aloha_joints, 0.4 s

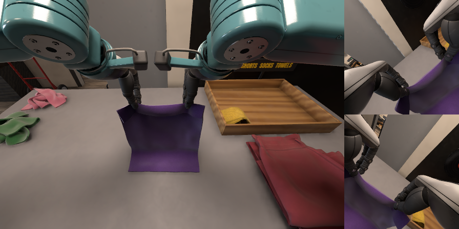R joints 121 27 -82 119 75 -93 93, 472 -43 1065, 2 10 -100, 100 0 2, 0, tips 17 36 125, 22 50 126, 6 49 125. L joints 126 38 -87 124 78 -87 89, 471 97 1065, 2 -9 -100, -100 -1 -1, 0, tips 16 -36 125, 22 -51 126, 3 -51 125. Torso joints 222. Base. Head 0 43. Camera 187 0 1281, 73 0 -68, 0 -100 0
[2.202, 0.667, -1.526, 2.166, 1.366, -1.522, 1.551, 0.00, 0.016, -0.036, 0.125, 0.022, -0.051, 0.126, 0.003, -0.051, 0.125, 2.117, 0.476, -1.439, 2.078, 1.303, -1.615, 1.625, 0.00, 0.017, 0.036, 0.125, 0.022, 0.050, 0.126, 0.006, 0.049, 0.125, 0.222, 0.000, 0.000, 0.000, 0.000, 0.749]

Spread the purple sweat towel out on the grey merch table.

[2.086, 0.681, -1.641, 2.234, 0.994, -1.447, 1.642, 0.00, 0.020, -0.070, 0.109, 0.018, -0.027, 0.114, 0.005, -0.042, 0.120, 2.044, 0.482, -1.597, 2.141, 0.969, -1.527, 1.715, 0.00, 0.019, 0.071, 0.108, 0.018, 0.026, 0.114, 0.005, 0.040, 0.120, 0.220, 0.000, 0.000, 0.000, 0.000, 0.749]
